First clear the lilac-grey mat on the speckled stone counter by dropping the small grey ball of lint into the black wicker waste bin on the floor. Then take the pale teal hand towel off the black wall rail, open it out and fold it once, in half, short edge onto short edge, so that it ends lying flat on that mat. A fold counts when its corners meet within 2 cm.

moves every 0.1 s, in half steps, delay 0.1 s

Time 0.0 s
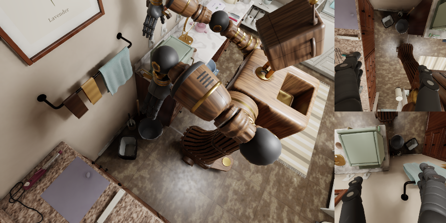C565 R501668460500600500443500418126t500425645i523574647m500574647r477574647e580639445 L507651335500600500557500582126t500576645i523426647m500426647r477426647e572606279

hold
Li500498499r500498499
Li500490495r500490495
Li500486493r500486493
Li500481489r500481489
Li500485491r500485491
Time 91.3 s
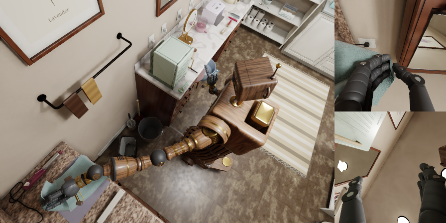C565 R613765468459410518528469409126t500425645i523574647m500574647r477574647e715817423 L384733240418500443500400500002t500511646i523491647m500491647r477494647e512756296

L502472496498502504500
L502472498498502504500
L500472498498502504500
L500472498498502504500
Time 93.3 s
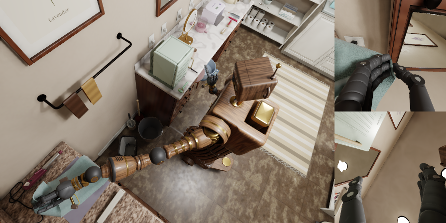C565 R613765468459410518528469409126t500425645i523574647m500574647r477574647e715817423 L384719239416493446506400503002t500511646i523491647m500491647r477494647e510748298

hold
hold
hold
hold
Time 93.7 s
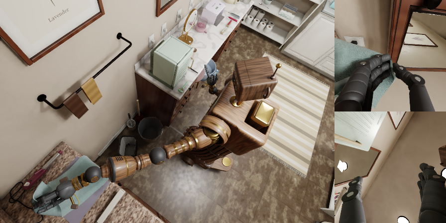C565 R613765468459410518528469409126t500425645i523574647m500574647r477574647e715817423 L384719239416493446506400503002t500511646i523491647m500491647r477494647e510748298

hold
hold
hold
hold
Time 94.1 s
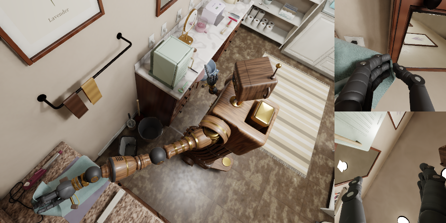C565 R613765468459410518528469409126t500425645i523574647m500574647r477574647e715817423 L384719239416493446506400503002t500511646i523491647m500491647r477494647e510748298

hold
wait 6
L500490500498500502500
L500484498
L502482500500502502500
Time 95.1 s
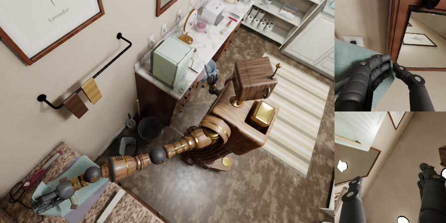C565 R613765468459410518528469409126t500425645i523574647m500574647r477574647e715817423 L384718239416492446507400504002t500511646i523491647m500491647r477494647e510748298

L502482500
L500482498
L500484500498500500500
L500488502
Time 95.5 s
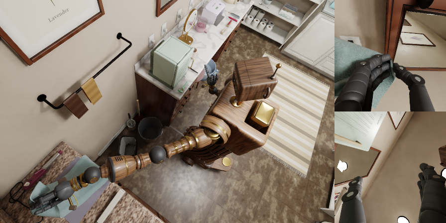C565 R613765468459410518528469409126t500425645i523574647m500574647r477574647e715817423 L384715239416492447507400504002t500511646i523491647m500491647r477494647e510745298

hold
hold
hold
hold
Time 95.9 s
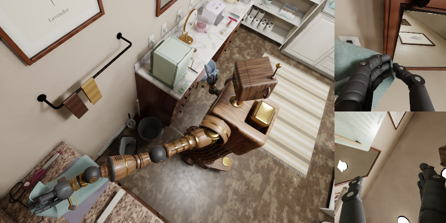C565 R613765468459410518528469409126t500425645i523574647m500574647r477574647e715817423 L384714239416492447507400505002t500511646i523491647m500491647r477494647e510743299

hold
hold
hold
hold
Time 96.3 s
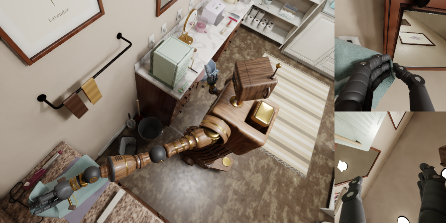C565 R613765468459410518528469409126t500425645i523574647m500574647r477574647e715817423 L384714239416492447507400505002t500511646i523491647m500491647r477494647e510743299

hold
hold
hold
hold
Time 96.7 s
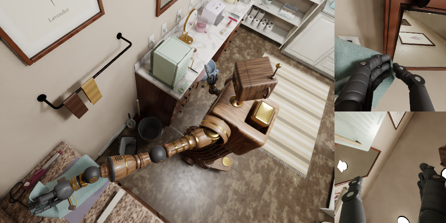C565 R613765468459410518528469409126t500425645i523574647m500574647r477574647e715817423 L384714239416492447507400505002t500511646i523491647m500491647r477494647e510743299

hold
hold
hold
hold
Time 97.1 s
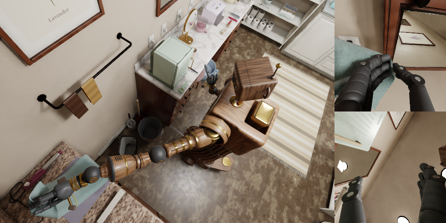C565 R613765468459410518528469409126t500425645i523574647m500574647r477574647e715817423 L384714239416492447507400505002t500511646i523491647m500491647r477494647e510743299

hold
hold
hold
hold
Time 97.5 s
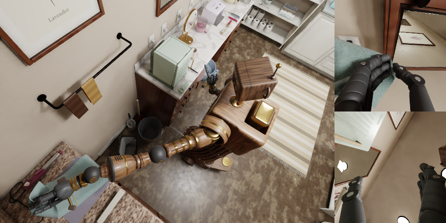C565 R613765468459410518528469409126t500425645i523574647m500574647r477574647e715817423 L384714239416492447507400505002t500511646i523491647m500491647r477494647e510743299

hold
hold
hold
hold
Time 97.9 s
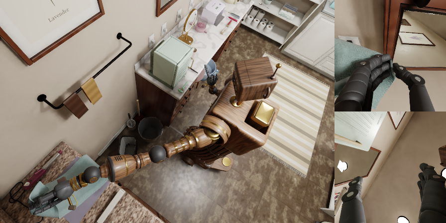C565 R613765468459410518528469409126t500425645i523574647m500574647r477574647e715817423 L384714239416492447507400505002t500511646i523491647m500491647r477494647e510743299

hold
hold
hold
hold
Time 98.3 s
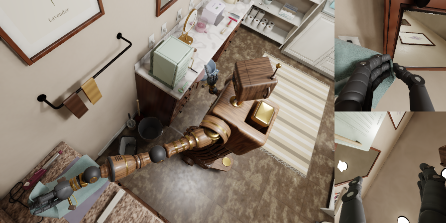C565 R613765468459410518528469409126t500425645i523574647m500574647r477574647e715817423 L384714239416492447507400505002t500511646i523491647m500491647r477494647e510743299

hold
hold
hold
hold
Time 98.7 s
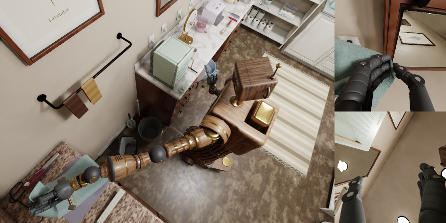C565 R613765468459410518528469409126t500425645i523574647m500574647r477574647e715817423 L384714239416492447507400505002t500511646i523491647m500491647r477494647e510743299

hold
hold
hold
hold
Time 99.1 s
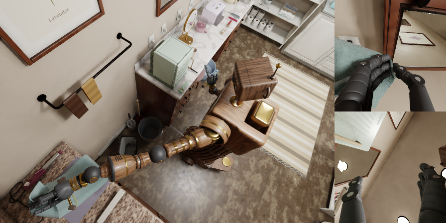C565 R613765468459410518528469409126t500425645i523574647m500574647r477574647e715817423 L384714239416492447507400505002t500511646i523491647m500491647r477494647e510743299

hold
hold
hold
hold
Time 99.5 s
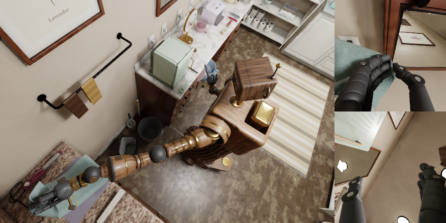C565 R613765468459410518528469409126t500425645i523574647m500574647r477574647e715817423 L384714239416492447507400505002t500511646i523491647m500491647r477494647e510743299

hold
hold
hold
hold
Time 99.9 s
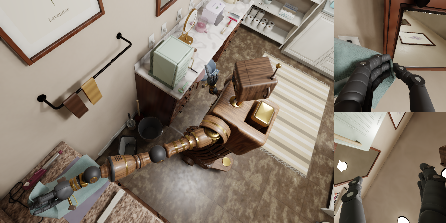C565 R613765468459410518528469409126t500425645i523574647m500574647r477574647e715817423 L384714239416492447507400505002t500511646i523491647m500491647r477494647e510743299

hold
hold
L502494500500502502500
L502486500498502504500
L500484498
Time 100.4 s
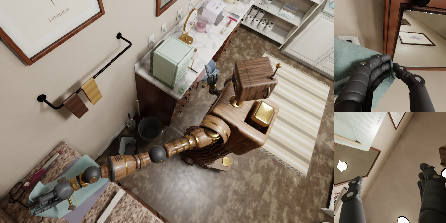C565 R613765468459410518528469409126t500425645i523574647m500574647r477574647e715817423 L384713239415491448508400505002t500511646i523491647m500491647r477494647e510744299

L500484500500500502500
L500482502500500502500
L500482502498500504500
L500484500
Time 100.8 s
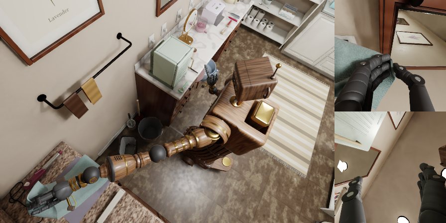C565 R613765468459410518528469409126t500425645i523574647m500574647r477574647e715817423 L384710239415489448509401505002t500511646i523491647m500491647r477494647e510740299

L500486500498500502500
L502490500
hold
hold
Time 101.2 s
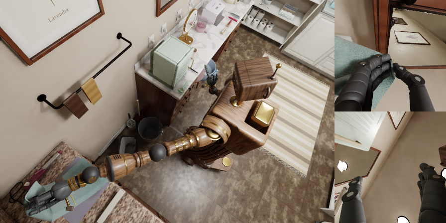C565 R613765468459410518528469409126t500425645i523574647m500574647r477574647e715817423 L384707239416487448511401507002t500511646i523491647m500491647r477494647e510737300

hold
hold
hold
L500498500
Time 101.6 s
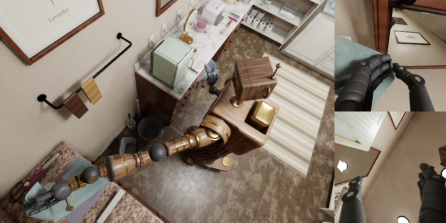C565 R613765468459410518528469409126t500425645i523574647m500574647r477574647e715817423 L384707239416487448511401507002t500511646i523491647m500491647r477494647e510738300

hold
hold
hold
hold
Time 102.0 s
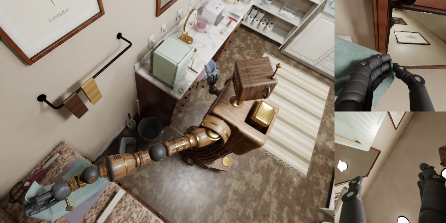C565 R613765468459410518528469409126t500425645i523574647m500574647r477574647e715817423 L384707239416487448511401507002t500511646i523491647m500491647r477494647e510737300

hold
hold
hold
hold
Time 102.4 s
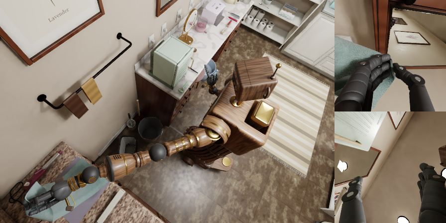C565 R613765468459410518528469409126t500425645i523574647m500574647r477574647e715817423 L384707239416487448511401507002t500511646i523491647m500491647r477494647e510737300

hold
hold
hold
hold
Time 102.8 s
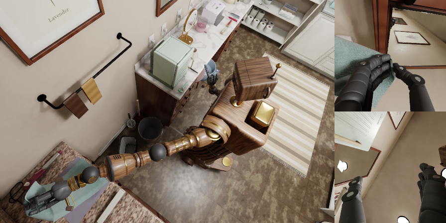C565 R613765468459410518528469409126t500425645i523574647m500574647r477574647e715817423 L384707239416487448511401507002t500511646i523491647m500491647r477494647e510737300

hold
hold
hold
hold
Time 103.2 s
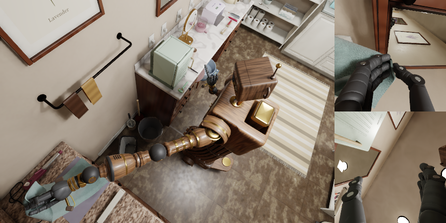C565 R613765468459410518528469409126t500425645i523574647m500574647r477574647e715817423 L384707239416487448511401507002t500511646i523491647m500491647r477494647e510737300

hold
hold
hold
hold
